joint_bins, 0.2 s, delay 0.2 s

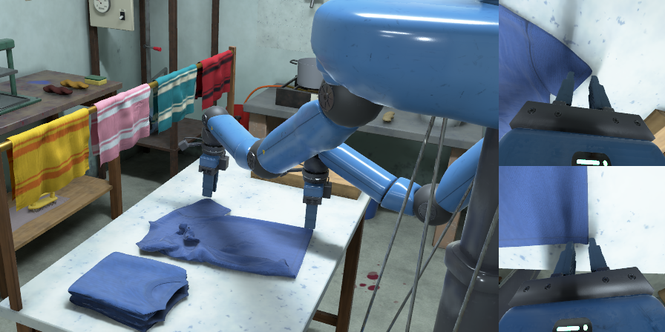R joints -42 27 82 0 -109 154, 456 126 44, 0 0 -100, 93 -37 0, 27. L joints 13 45 50 -3 -93 -131, 674 369 46, 3 6 -100, 89 -46 0, 30. Torso joints 641. Base. Camera -790 598 759, 90 -21 -39, -21 -98 5

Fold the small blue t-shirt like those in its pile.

128 125 124 127 136 134 74 128 130 116 128 138 128 81 128 128 128 128
